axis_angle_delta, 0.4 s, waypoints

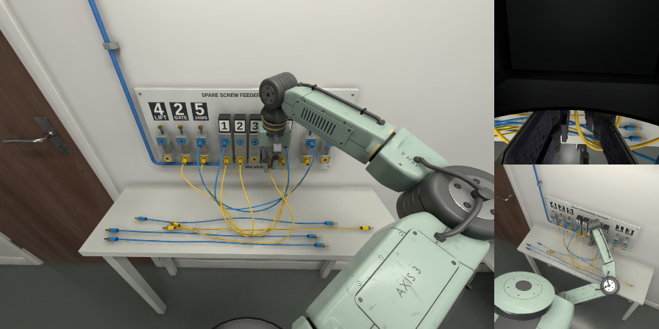R 725 -73 185, 13 0 -99, 2 -100 0, 12. Base. Head 0 38. Camera 242 0 560, 79 0 -61, 0 -100 0

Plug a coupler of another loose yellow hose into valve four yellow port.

position: 0.8 -0.1 0.0; rotation: -0.32 -0.94 -0.08 1.5; gripper: 1.0
base: 0.0 0.0 0.0
